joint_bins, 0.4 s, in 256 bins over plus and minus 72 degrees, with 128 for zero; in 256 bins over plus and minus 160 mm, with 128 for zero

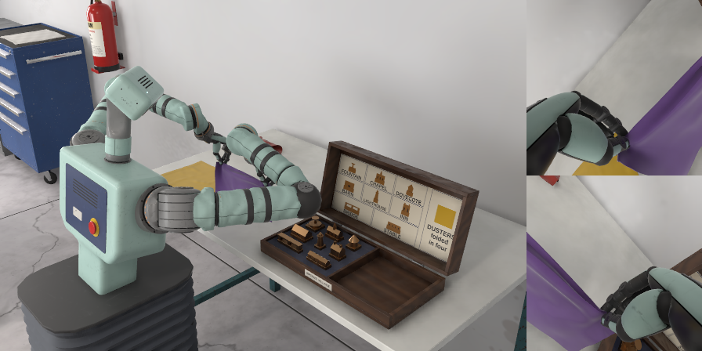R joints 83 49 -52 122 99 -126 125, 489 -86 158, 0 1 -100, 100 -1 0, 0, tips 12 37 102, 19 47 105, 3 47 104. L joints 104 69 -81 126 93 -91 112, 492 139 157, -1 0 -100, -100 1 1, 0, tips 15 -37 103, 19 -48 105, 4 -42 102. Torso joints 200. Base. Camera -559 -1291 953, 59 68 -43, 75 -66 -3

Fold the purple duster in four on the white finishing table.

124 124 130 119 119 133 116 0 128 128 128 128 128 128 128 128 128 124 124 128 119 123 132 121 0 128 128 128 128 128 128 128 128 128 128 128 128 128
